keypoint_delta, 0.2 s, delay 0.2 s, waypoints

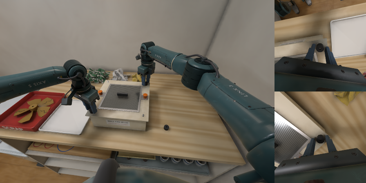R 54 401 563, 0 100 0, 65 0 76, 35. L -219 400 342, -1 100 1, -87 -1 49, 33. Base. Camera 533, 0 65 76, 100 0 0

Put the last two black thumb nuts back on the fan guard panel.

R500498500496499495504499505 L500497500492500504507500496 B500500500
